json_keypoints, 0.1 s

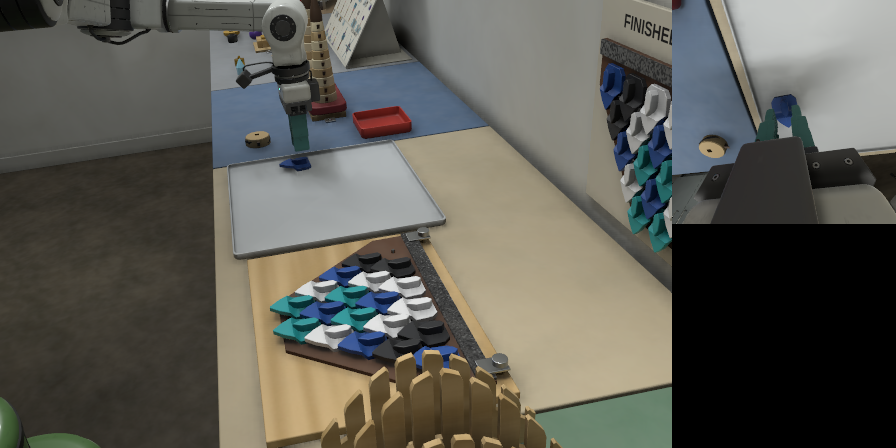R 731 257 856, 0 0 -100, 2 -100 0, 23. Base. Camera 627 -957 1334, 11 87 -48, 98 -18 -10
{"arm": {"points": [730.8, 256.5, 976.0, 730.1, 278.1, 856.0, 731.1, 235.3, 855.9]}, "base": [0.0, 0.0, 0.000]}

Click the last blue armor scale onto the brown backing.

{"arm": {"points": [730.4, 256.2, 967.7, 729.2, 278.0, 847.8, 730.6, 235.3, 847.6]}}
